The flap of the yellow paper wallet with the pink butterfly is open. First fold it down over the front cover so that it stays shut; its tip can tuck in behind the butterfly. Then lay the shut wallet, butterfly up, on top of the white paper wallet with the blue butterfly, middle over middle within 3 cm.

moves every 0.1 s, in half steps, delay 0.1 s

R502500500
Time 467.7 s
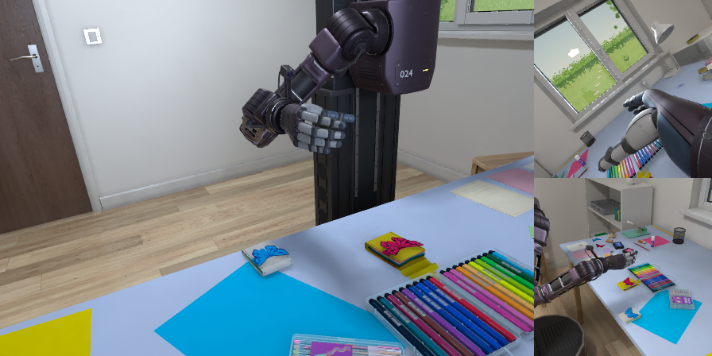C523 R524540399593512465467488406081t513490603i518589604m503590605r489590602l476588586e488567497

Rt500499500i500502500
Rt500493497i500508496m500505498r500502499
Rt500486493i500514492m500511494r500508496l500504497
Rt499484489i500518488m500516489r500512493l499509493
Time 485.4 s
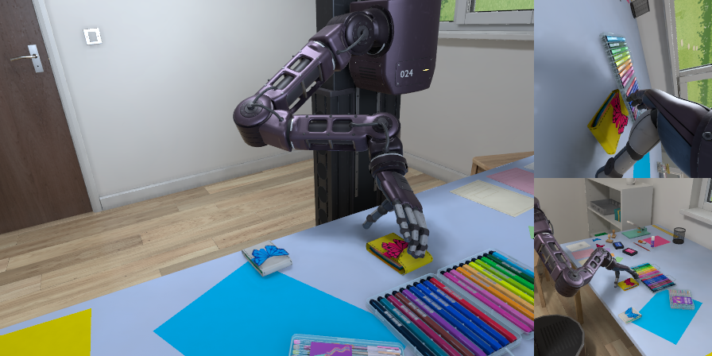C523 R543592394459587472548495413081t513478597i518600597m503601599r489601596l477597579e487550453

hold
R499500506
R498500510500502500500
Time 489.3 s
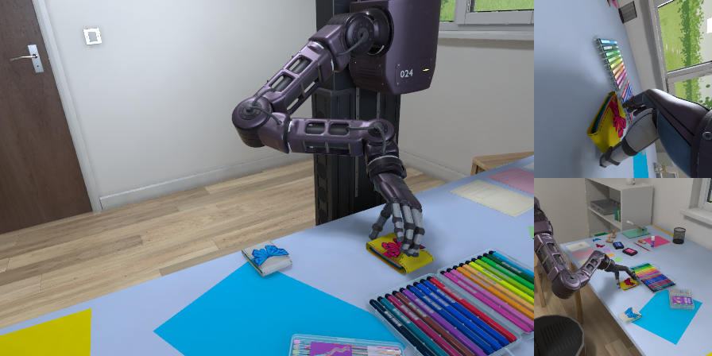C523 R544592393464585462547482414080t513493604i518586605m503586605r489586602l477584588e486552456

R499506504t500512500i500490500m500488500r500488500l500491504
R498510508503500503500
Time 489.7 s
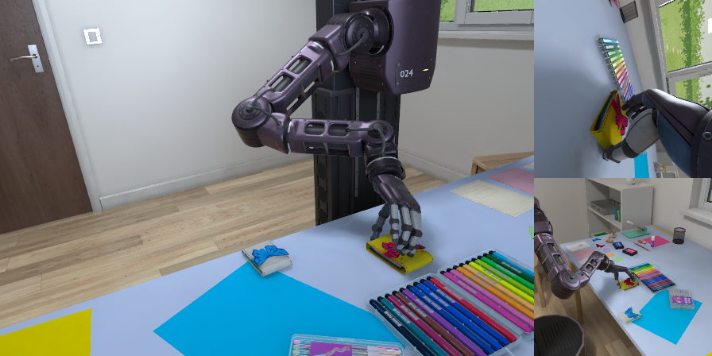C523 R543593394463585463548483414064t512502604i517581605m503575605r490576602l477576591e486552456

R496510509i501493501
R496508509t500509500i501494501
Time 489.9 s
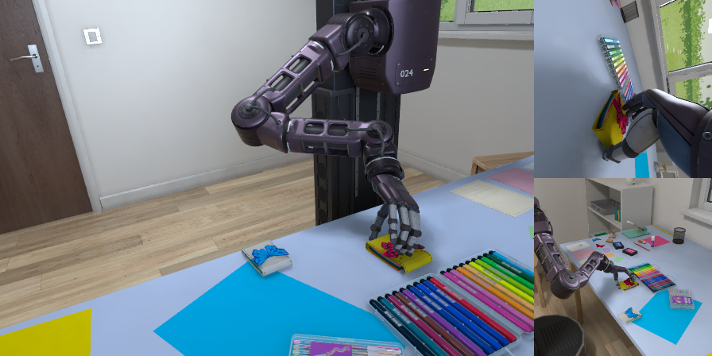C523 R543594395463585463548483414068t512498604i516582604m503574605r490574602l477576591e486551457

R496504507t501521500i501488502m500497500r500497500l500498500
R499500506t501513500i502491501m500499500l500497500
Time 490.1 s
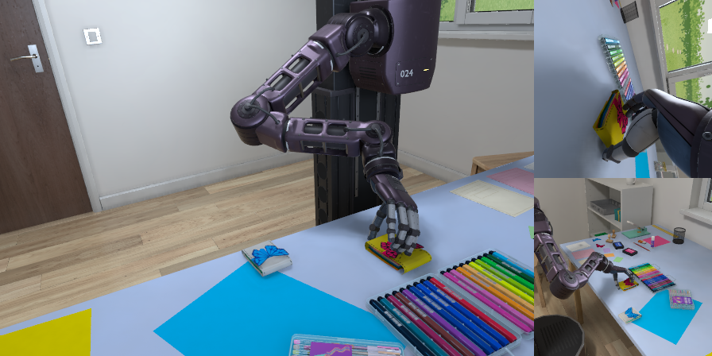C523 R542593395463585463548483414060t512505605i516582605m503574605r490573602l477574592e485551457

R499496504t501506500m500497500r500498500
R500494502t500506500i502492501r500498500l500498500
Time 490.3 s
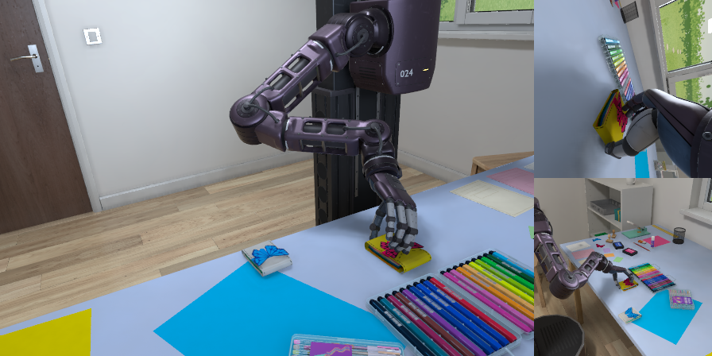C523 R542593396463585463548483414056t513508605i516579605m503573605r490572602l477573592e485551457

R500494500t500506500i501493501m500497500r500497500l500498500
Ri500494500r500497500l500498500
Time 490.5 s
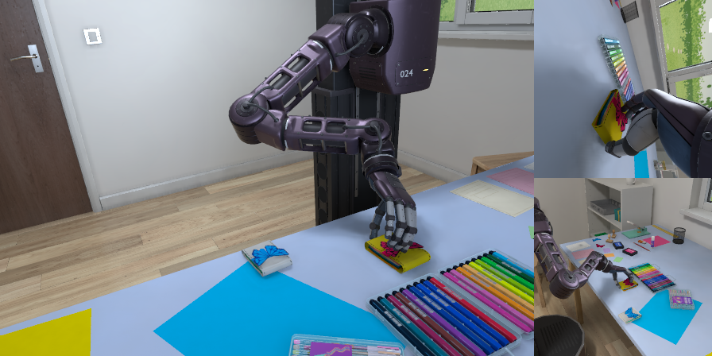C523 R542592396463585463548484414051t512510605i517575606m503571605r490570602l477571592e485550457

Rt500506500i500494500m500498500r500497500l500498500
Ri500494500m500497500r500497500l500497500
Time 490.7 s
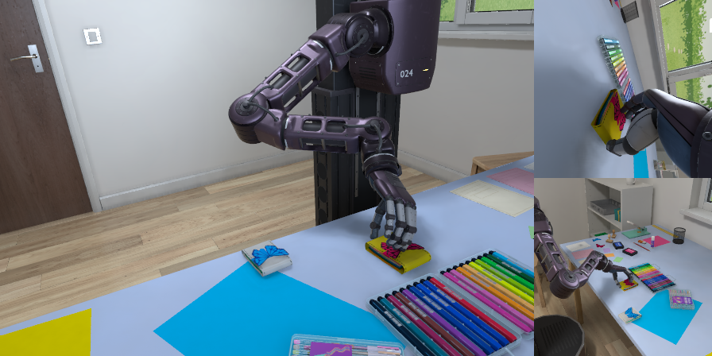C523 R542592396463585464548484414047t512512605i517573605m503570605r490568602l477570592e485550457

Rt501505499m500497500r500497500l500497500
R502498499502500499500t501502500i500497500m500499500r500499500l500499500
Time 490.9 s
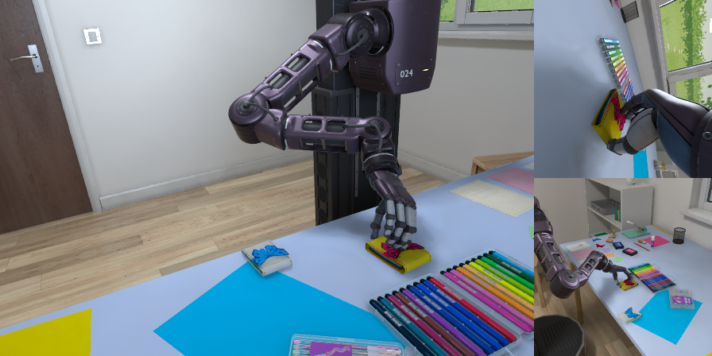C523 R542592396463585464548484414045t512513605i517572605m503568605r490566602l477568592e485550457

R502494499508500494500t500499500i500501500m500502500r500502500l500502500
R503490495513500491500t500497500i500503500m500505500r500505500l500503500
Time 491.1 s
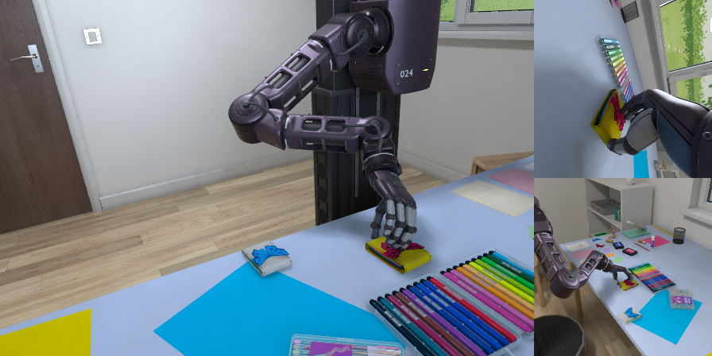C523 R542592396464587466547485413045t512513605i517572605m503568605r490566602l477568592e484549456

R506488493515498489500t500495500i500505500m500506500r500506500l500506500
R508488492513498489500t500483500i500514500m500515500r500514500l500513497
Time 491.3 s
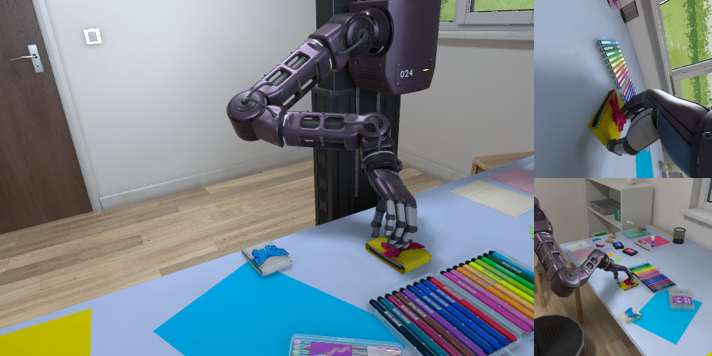C523 R543591395468590470547488413051t512510605i517575606m503572605r490570602l477571592e484547455

R510490492513498487500t501476497i500524493m500522497r500527496l500518493e495476486
R510494492515498489500t501473492i500519492m500522494r500525493l500519489
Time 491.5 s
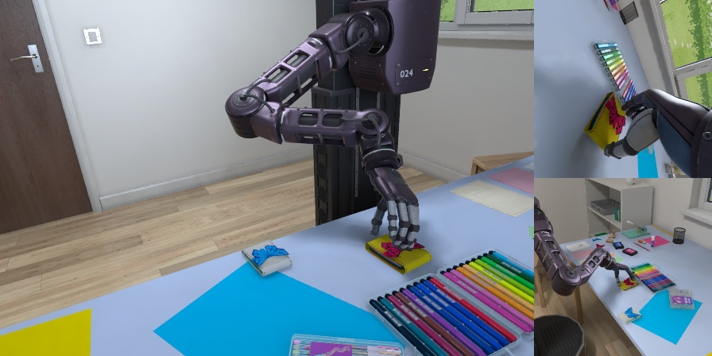C523 R543590395471592473547489413069t512501605i517585606m503581606r490579603l477579590e484546455

R509494490515498489500t500482492i500511493r500517493l500513491
R511496490513498489500m500508496
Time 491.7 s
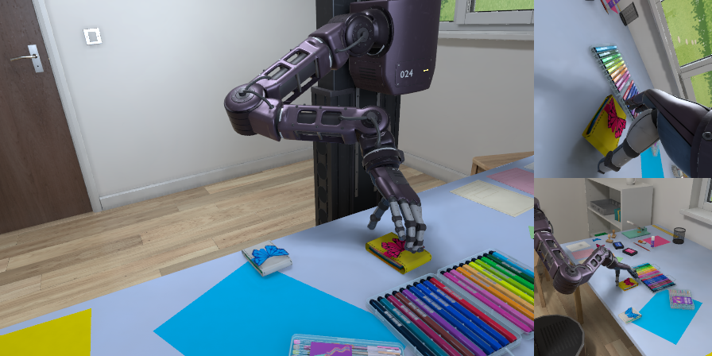C523 R544590393475595479548493412081t513481599i517597601m503597601r490598597l477592583e483543453

R511496490513500489500t500497498i501503497m500504498
R511498490513500489500
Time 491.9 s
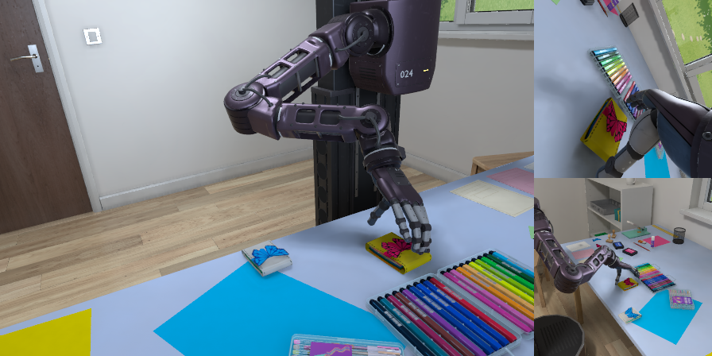C523 R545589393478596482548494412081t512479597i517599598m503599599r489601595l478593582e483543452

R511498490513498489500
R508498492511498490500
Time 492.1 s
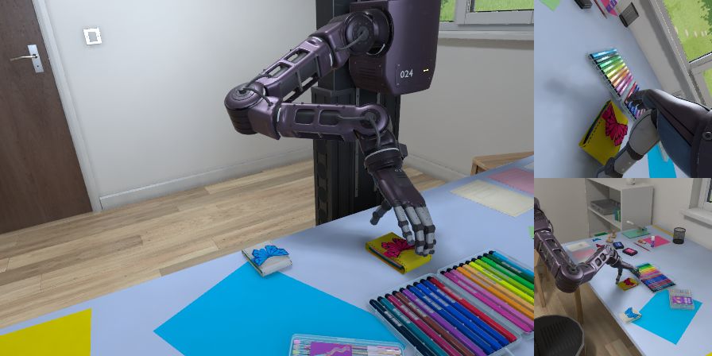C523 R546589392482597486548496412081t513479597i518600598m503600599r489601595l478593582e484543451

hold
Rl499503498
